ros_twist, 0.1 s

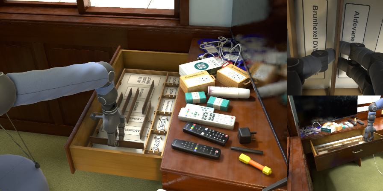R 738 -326 741, 2 10 -100, 30 95 10, 0, tips 0 -9 176, 15 10 178, -15 10 178. Base. Camera 808 -1457 1823, 4 79 -61, 99 -10 -7

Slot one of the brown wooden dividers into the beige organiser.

twist: {linear: {x: 0.002, y: -0.009, z: -0.010}, angular: {x: 0.02, y: -0.08, z: 0.09}}
gripper: {position: 0.000}
thumb: {thumb_x: 0.000, thumb_y: 0.000, thumb_z: 0.000}
index: {index_x: 0.000, index_y: 0.000, index_z: 0.000}
middle: {middle_x: 0.000, middle_y: 0.000, middle_z: 0.000}
cmd_vel: {linear: {x: 0.000, y: 0.000}, angular: {z: 0.00}}
